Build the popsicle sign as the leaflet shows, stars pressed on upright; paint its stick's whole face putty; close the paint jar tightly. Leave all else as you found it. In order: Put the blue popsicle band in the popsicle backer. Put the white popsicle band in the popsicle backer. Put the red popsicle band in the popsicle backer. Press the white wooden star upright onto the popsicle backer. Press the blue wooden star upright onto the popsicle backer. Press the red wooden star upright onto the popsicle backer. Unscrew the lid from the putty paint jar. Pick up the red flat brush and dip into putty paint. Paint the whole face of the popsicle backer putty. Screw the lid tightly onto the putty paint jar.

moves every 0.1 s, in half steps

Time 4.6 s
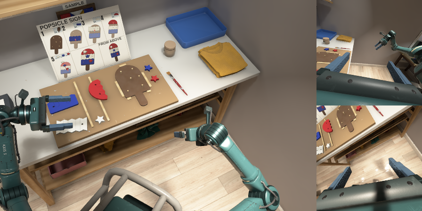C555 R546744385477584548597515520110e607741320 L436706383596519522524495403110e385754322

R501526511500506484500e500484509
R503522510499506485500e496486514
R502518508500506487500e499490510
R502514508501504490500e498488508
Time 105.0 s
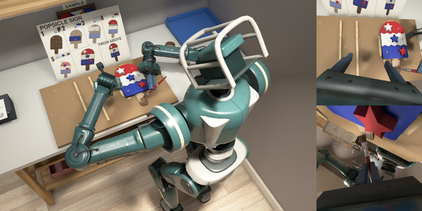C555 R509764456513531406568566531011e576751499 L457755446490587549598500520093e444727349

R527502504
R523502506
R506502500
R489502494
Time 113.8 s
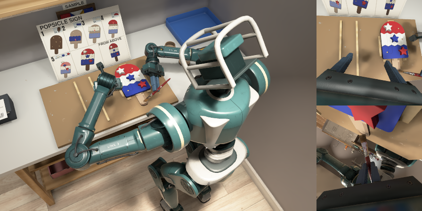C555 R513764454513531406569566531011e580753500 L457755446490587549598500520093e444727349

R511502506
hold
hold
hold
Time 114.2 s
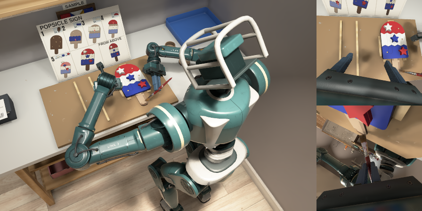C555 R514764455513531406569565531011e582754500 L457755446490587549598501520093e444727349

hold
R493502496
R486502491
R479504487
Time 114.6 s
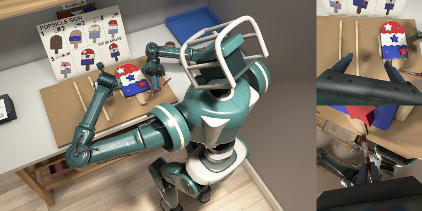C555 R513764454514531406569565532011e580753500 L457755446490587549598501520093e444727349

R476504487
R473504487
R473504487
R475504489
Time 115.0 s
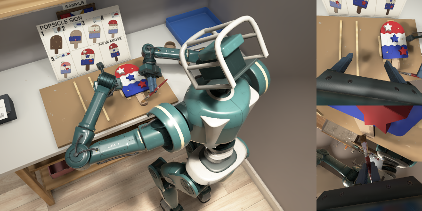C555 R509764452514531406569565532011e575752498 L457755446490587549598501520093e444727349

R477504489
R492504494
R510504501
R521504504
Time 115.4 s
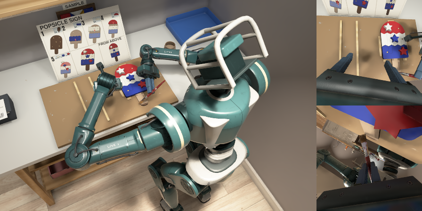C555 R507764451513531406569566531011e574753497 L457755446490587549598500520093e444727349

R524504504
R525502506
R525502506
R525502506
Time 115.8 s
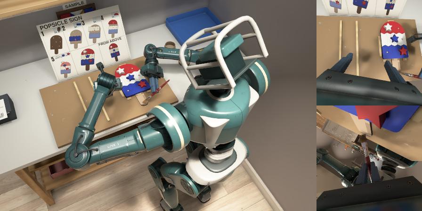C555 R512764452513531406569566531011e580754499 L457755446490587549598500520093e444727349

R521502504
R507502501
R490502496
R480502491
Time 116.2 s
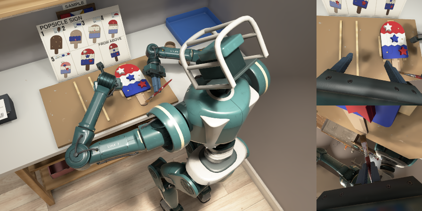C555 R514764452514531406569565532011e581754500 L457755446490587549598501520093e444727349

R477504489
R477504489
R477504489
R477504489
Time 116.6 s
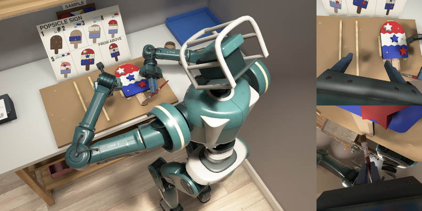C555 R510764450514531406569565532011e577753498 L457755446489587549598501520093e444727349

R479504490
R493504496
R507504504
R517504509
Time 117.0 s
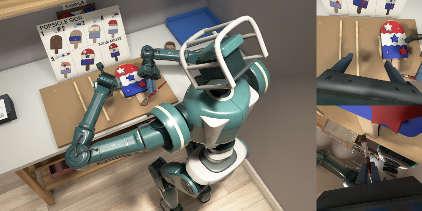C555 R508764449513531406569566531011e576753498 L457755446490587549598500520093e444727349

R521502510
R521502510
R520502511
R521502510
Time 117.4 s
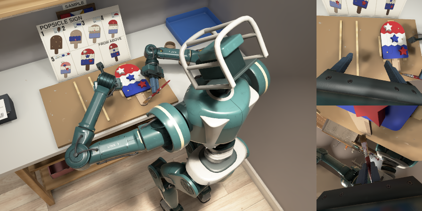C555 R512764451513531406569566531011e580754499 L457755446490587549598500520093e444727349

R517502509
R504502501
R490502496
R480502491
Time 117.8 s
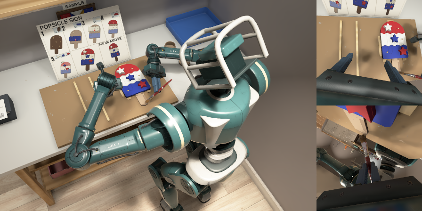C555 R514764452513531406569565532011e581754500 L457755446490587549598501520093e444727349

R477504489
R477504489
R477504489
R477504489
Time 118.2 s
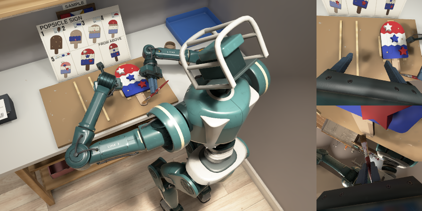C555 R510764450514531406569565532011e577753498 L457755446489587549598501520093e444727349

R482504490
R487504493
hold
hold
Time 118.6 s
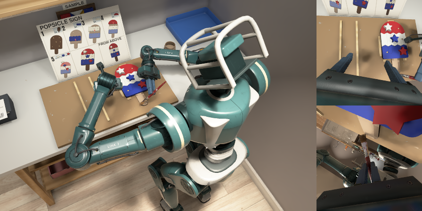C555 R507764449514531406569565532011e574753497 L457755446490587549598501520093e444727349

hold
R504504501
R511504506
R517504509
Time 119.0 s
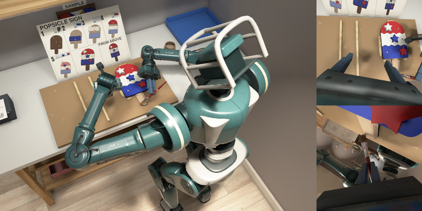C555 R508764449513531406569566531011e576753498 L457755446490587549598500520093e444727349

R520502511
R521502510
R521502510
R521502510
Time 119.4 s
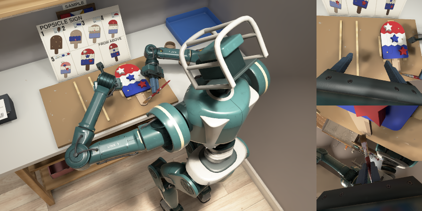C555 R512764451513531406569566531011e580754500 L457755446490587549598500520093e444727349

R518502510
R503502503
R489502494
R480502491
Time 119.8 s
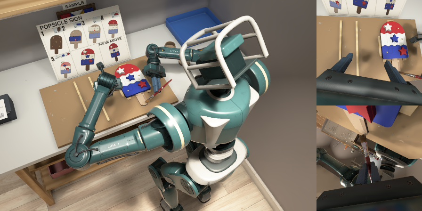C555 R514764452514531406569565532011e581754500 L457755446490587549598501520093e444727349

R479504490
R477504489
R476504487
R477504489
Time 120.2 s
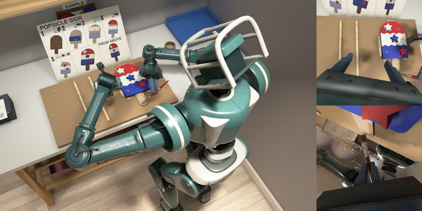C555 R510764450514531406569565532011e577753498 L457755446489587549598501520093e444727349

R479504490
R493504496
R508504503
R517504509
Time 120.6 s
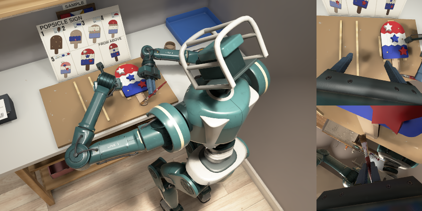C555 R508764449513531406569566531011e576753498 L457755446490587549598500520093e444727349

R520502511
R521502510
R521502510
R521502510
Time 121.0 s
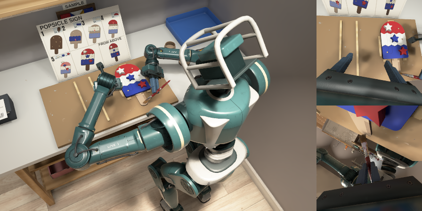C555 R512764451513531406569566531011e580754500 L457755446490587549598500520093e444727349

R518502510
R504502504
R490502496
R479502490
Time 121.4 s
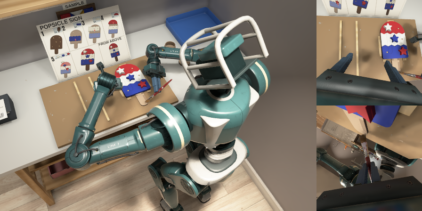C555 R514764452514531406569565532011e581754500 L457755446490587549598501520093e444727349

R477504489
R477504489
R477504489
R477504489
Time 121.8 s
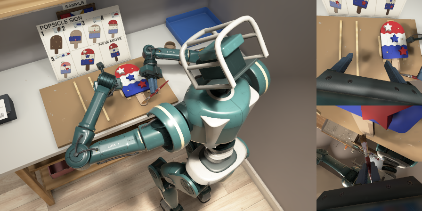C555 R510764450514531406569565532011e577753498 L457755446489587549598501520093e444727349

R479504490
R493504496
R508504503
R517504509
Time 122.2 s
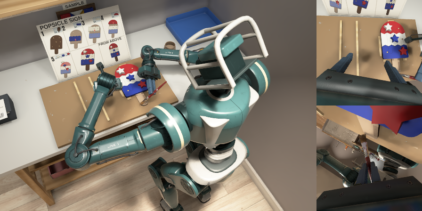C555 R508764449513531406569566531011e576753498 L457755446490587549598500520093e444727349

R520502511
R521502510
R521502510
R521502510
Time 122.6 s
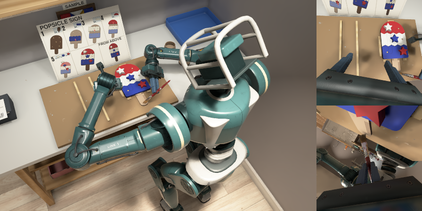C555 R512764451513531406569566531011e580754500 L457755446490587549598500520093e444727349

R518500510
R510494510
R503486511
R501480516
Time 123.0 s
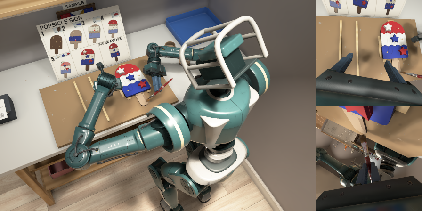C555 R515763453514532406569565532011e582753501 L457755446490587549598500520093e444727349

R503482520
R507484527
R510484530
R510484533
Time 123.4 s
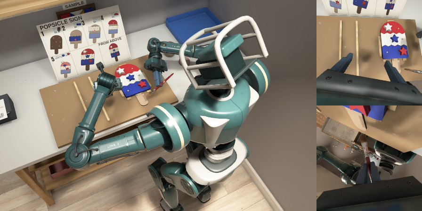C555 R516759459513532406569565532011e583750503 L457755446490587549598501520093e444727349

R508486531
R506492520
hold
hold
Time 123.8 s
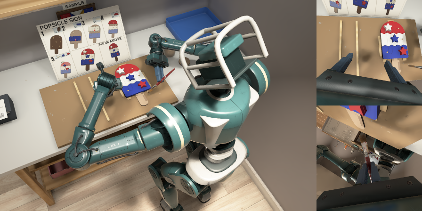C555 R518757463513532406569565532011e584749504 L457755446490587549598501520093e444727349

hold
R487516479
R475532460
R476536465
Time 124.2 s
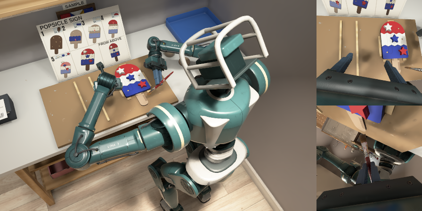C555 R516759460514532406569565532011e582751502 L457755446490587549598501520093e444727349

R485528479
R490514490
R490504493
R489502494
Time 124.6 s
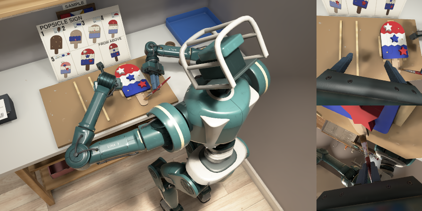C555 R512764456514531406569565532011e579752500 L457755446490587549598501520093e444727349

R490502496
R497502500
R507502504
R513502507
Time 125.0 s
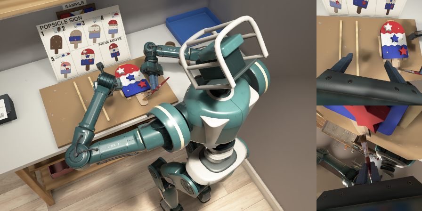C555 R512764455513531406569565531011e579752500 L457755446490587549598500520093e444727349

R514500509
R506494509
R494490508
R490496510
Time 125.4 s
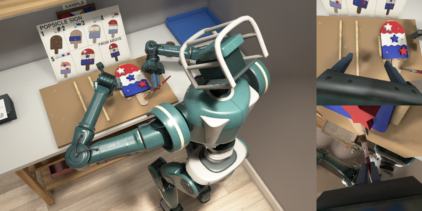C555 R513763457513532406569565532011e580751501 L457755446490587549598501520093e444727349

R494508508
R494510503
R492504497
R487502496
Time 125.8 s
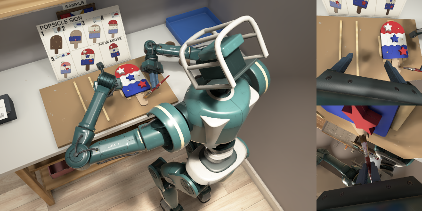C555 R511764458514531406569565532011e578751500 L457755446490587549598501520093e444727349

R489502494
R497502497
R507502501
R514502506
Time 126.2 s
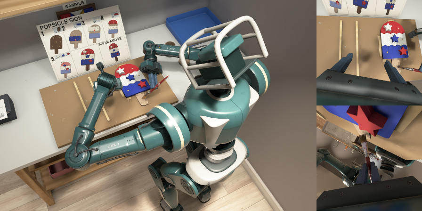C555 R511764458513531406569565531011e578751500 L457755446490587549598500520093e444727349

R514500509
R503494508
R493490510
R491496508
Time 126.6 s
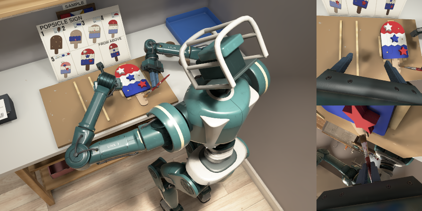C555 R512763460514532406569565532011e578750501 L457755446490587549598500520093e444727349

R493508507
R494510503
R492504497
R489502494
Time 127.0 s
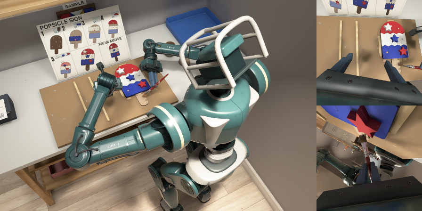C555 R510764460514531406569565532011e577750500 L457755446490587549598501520093e444727349

R489502494
R499502499
R508502503
R514502506
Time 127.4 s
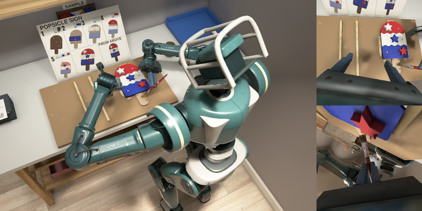C555 R510764460513531406569565531011e576750500 L457755446490587549598500520093e444727349

R513500507
R504494510
R493490510
R491496508
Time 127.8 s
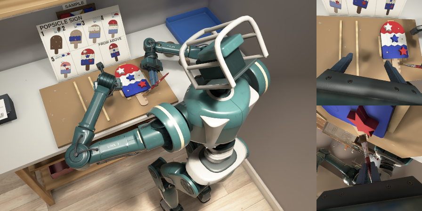C555 R510763462514531406569565532011e577749500 L457755446490587549598501520093e444727349

R493508507
R493508504
R492504497
R489502494
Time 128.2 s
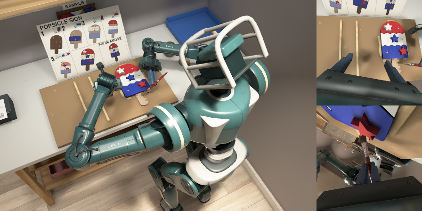C555 R509764463514531406569565532011e575749500 L457755446490587549598501520093e444727349

R489502494
R499502499
R508502503
R513502507
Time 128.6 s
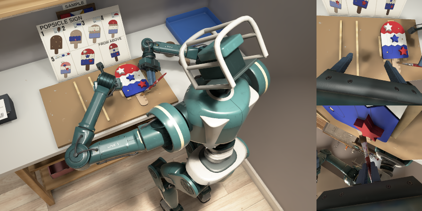C555 R508764462513531406569565531011e575749499 L457755446490587549598500520093e444727349

R511502506
R507502504
hold
hold
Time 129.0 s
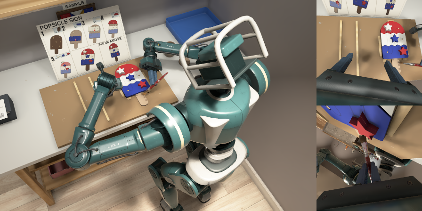C555 R510764463513531406569566531011e576749500 L457755446490587549598500520093e444727349

hold
hold
hold
hold
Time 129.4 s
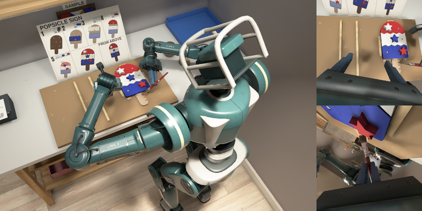C555 R510764463513531406569566531011e576749500 L457755446490587549598501520093e444727349

hold
R497494503
R493488507
R489490514
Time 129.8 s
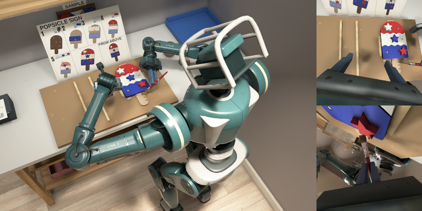C555 R509763464514531406569565532011e575748500 L457755446490587549598501520093e444727349

R489498517
R493506513
R496512507
R494510500
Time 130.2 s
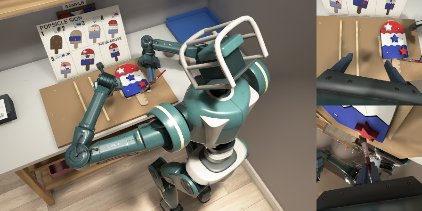C555 R508764467514531406569565532011e573747499 L457755446490587549598501520093e444727349

R490504496
R487502493
R489502494
R499504499
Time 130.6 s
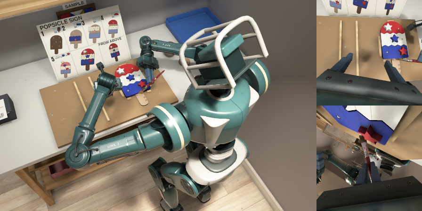C555 R506764466514531406569565532011e571746498 L457755446490587549598501520093e444727349

R508504503
R514502506
R516502507
R504502501
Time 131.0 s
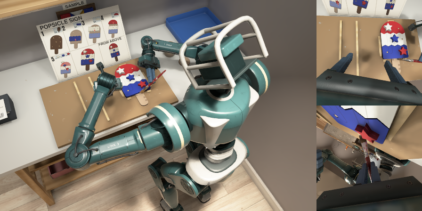C555 R508764467513531406569566531011e573747499 L457755446490587549598500520093e444727349

R492502497
R484502493
R486502491
R497502497
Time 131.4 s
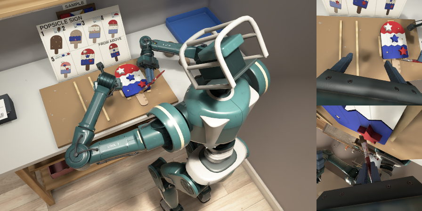C555 R506764466514531406569565532011e571747498 L457755446490587549598501520093e444727349

R506504503
R513502507
R513502507
R501502501
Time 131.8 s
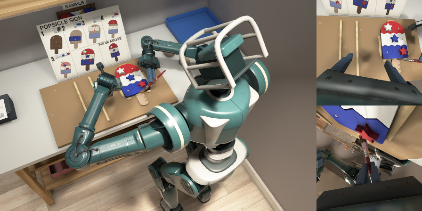C555 R508764467513531406569566531011e573747499 L457755446490587549598500520093e444727349

R487502493
R477502489
R476502487
R476504487
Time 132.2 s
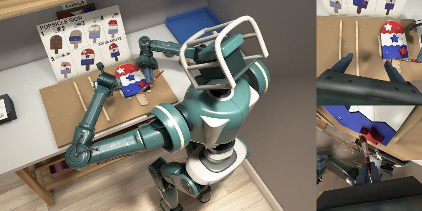C555 R505764465514531406569565531011e569746497 L457755446490587549598501520093e444727349

R476504487
R475504486
R477502489
R490502496
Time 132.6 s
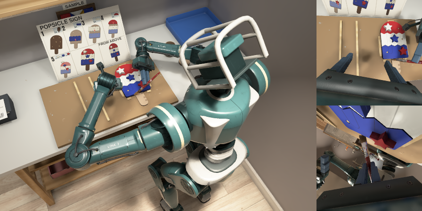C555 R501764463514531406569565531011e565745495 L457755446490587549598501520093e444727349

R506502503
R514502506
R516502507
R503502503
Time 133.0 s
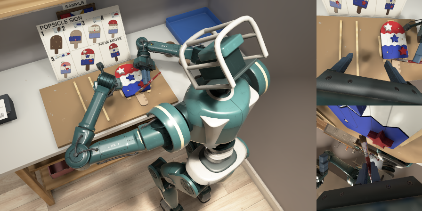C555 R502764464513531406569565531011e567746496 L457755446490587549598500520093e444727349

R490502496
R483502491
R484502493
R496502499
